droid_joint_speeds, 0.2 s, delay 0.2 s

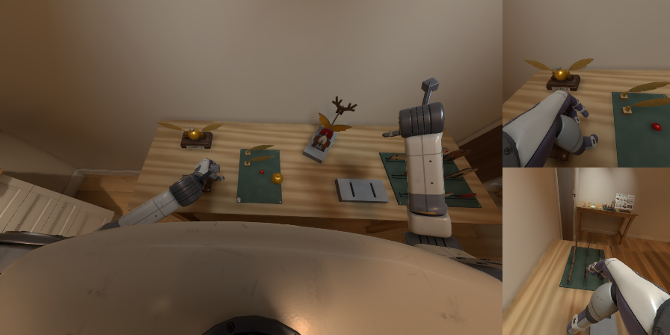R joints 11 36 3 114 -6 -108 104, 498 -499 259, 47 -11 -87, -22 -98 0, 96, tips 15 -12 123, 21 106 124, 4 106 125, -13 107 122, -28 104 102. L joints -4 43 -41 125 -8 -60 98, 418 151 93, 23 -44 -87, -89 -46 0, 24, tips 15 -19 124, 15 -73 126, 6 -43 74, -10 -40 66, -21 -40 60. Torso joints 831. Base. Head 3 62. Camera 114 4 718, 47 3 -88, 5 -100 0

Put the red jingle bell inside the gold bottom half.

[0.00, 0.00, 0.00, 0.00, 0.00, -0.01, 0.00, 0.00, 0.000, 0.000, 0.000, 0.000, 0.000, 0.000, 0.000, 0.000, 0.000, 0.000, 0.000, 0.000, 0.000, 0.000, 0.000, 0.18, -0.86, -0.28, -0.44, -0.61, -0.47, 0.13, 0.76, 0.000, 0.000, 0.000, 0.000, 0.000, 0.000, 0.000, 0.000, 0.000, 0.000, 0.000, 0.000, 0.000, 0.000, 0.000, -0.001, 0.000, 0.000, 0.00, 0.00, 0.00]
